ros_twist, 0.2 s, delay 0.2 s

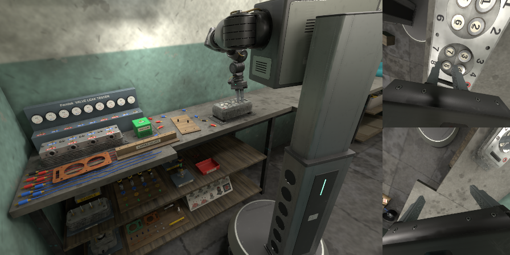R 450 -260 1102, 0 0 -100, 48 88 0, 110. L 510 8 908, -20 -6 -98, 95 24 -21, 28. Base. Camera -598 597 1341, 87 -19 -45, -24 -97 -6

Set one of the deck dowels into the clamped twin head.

right_twist: {linear: {x: 0.000, y: 0.000, z: 0.000}, angular: {x: 0.00, y: 0.00, z: 0.00}}
right_gripper: {position: 0.110}
left_twist: {linear: {x: 0.005, y: 0.005, z: 0.028}, angular: {x: 0.00, y: 0.00, z: 0.02}}
left_gripper: {position: 0.027}
cmd_vel: {linear: {x: 0.000, y: 0.000}, angular: {z: 0.00}}
